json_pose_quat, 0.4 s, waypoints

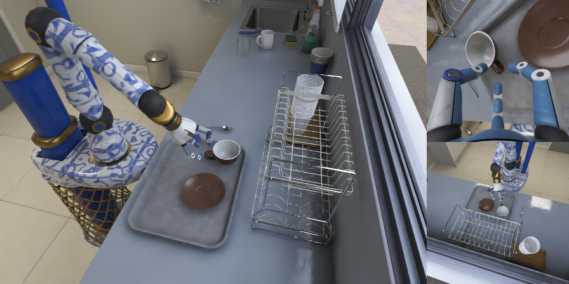R 452 1 1012, 46 26 -85, -74 -42 -53, 42, tips 0 -29 147, 25 15 146, -25 14 147. Camera 671 -597 1660, -20 68 -70, 97 26 -3
{"arm": {"position": [0.452, 0.001, 1.012], "rotation": [0.236, -0.830, 0.486, -0.137], "gripper": 0.042, "thumb": [0.000, -0.029, 0.147], "index": [0.025, 0.015, 0.146], "middle": [-0.025, 0.014, 0.147]}}

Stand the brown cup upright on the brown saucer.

{"arm": {"position": [0.456, 0.015, 1.016], "rotation": [0.227, -0.833, 0.489, -0.128], "middle": [-0.026, 0.014, 0.147]}}
